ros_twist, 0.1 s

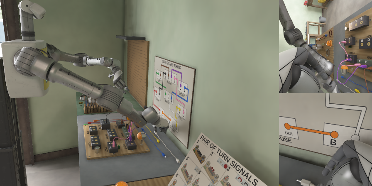R 798 -55 48, 0 52 -86, 100 0 0, 10, tips 16 32 134, 16 69 135, 7 47 80, -11 43 72. L 607 101 286, 59 -39 -71, 55 84 0, 21, tips 14 -24 134, 17 -77 135, 7 -47 80, -11 -44 71. Base. Camera 280 -1317 680, 28 92 -27, 96 -28 3

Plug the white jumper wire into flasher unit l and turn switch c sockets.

right_twist: {linear: {x: -0.002, y: 0.024, z: -0.015}, angular: {x: 0.00, y: 0.00, z: 0.00}}
right_gripper: {position: 0.010}
right_thumb: {thumb_x: 0.000, thumb_y: 0.000, thumb_z: 0.000}
right_index: {index_x: 0.000, index_y: 0.000, index_z: 0.000}
right_middle: {middle_x: 0.000, middle_y: 0.000, middle_z: 0.000}
right_ring: {ring_x: 0.000, ring_y: 0.000, ring_z: 0.000}
left_twist: {linear: {x: 0.000, y: 0.000, z: 0.000}, angular: {x: 0.00, y: 0.00, z: 0.00}}
left_gripper: {position: 0.021}
left_thumb: {thumb_x: 0.000, thumb_y: 0.000, thumb_z: 0.000}
left_index: {index_x: 0.000, index_y: 0.000, index_z: 0.000}
left_middle: {middle_x: 0.000, middle_y: 0.000, middle_z: 0.000}
left_ring: {ring_x: 0.000, ring_y: 0.000, ring_z: 0.000}
cmd_vel: {linear: {x: 0.000, y: 0.000}, angular: {z: 0.00}}
